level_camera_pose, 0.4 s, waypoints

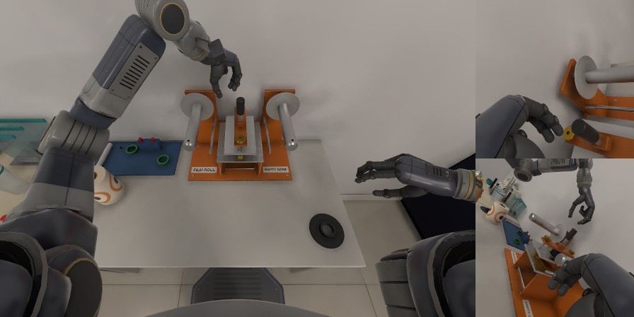R 333 408 208, -41 88 24, -76 -47 44, 49, tips 15 15 125, 24 79 126, 6 79 125, -10 40 66, -21 39 59. L -35 300 457, 0 100 7, -71 5 -71, 34, tips 15 -22 124, 24 -71 125, 7 -71 125, -10 -40 66, -22 -39 59. Base. Head 0 54. Camera 670, 0 81 58, 100 1 0
R583602302459588524424453544049t500500500i500500500m500500500r500500500l500500500 L491575364500600507429505429034t500500500i500500500m500500500r500500500l500500500 B500500500 E500500

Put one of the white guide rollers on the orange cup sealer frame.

R583602302459588524423453544049t500499500m500500501 L491575364500600507429505429033t500501500 B495602501
